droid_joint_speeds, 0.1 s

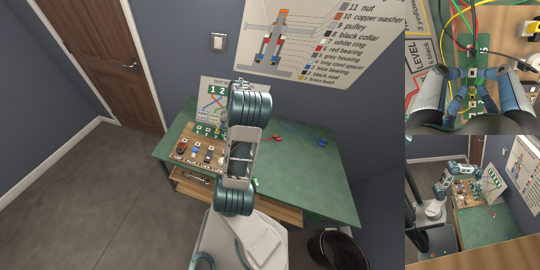R joints -57 45 26 96 0 59 -124, 550 222 93, -1 0 -100, -71 70 0, 40, tips 0 -30 158, 29 0 157, 0 29 157, -29 0 157. Torso joints 561. Base. Head 20 52. Camera 11 189 706, 58 21 -79, 33 -94 0

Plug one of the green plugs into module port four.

[0.00, -0.01, -0.01, -0.02, 0.00, 0.03, 0.01, 0.68, 0.000, 0.000, 0.000, 0.000, 0.000, 0.000, 0.000, 0.000, 0.000, 0.000, 0.000, 0.000, 0.000, 0.000, 0.000, 0.00, 0.00, 0.00]
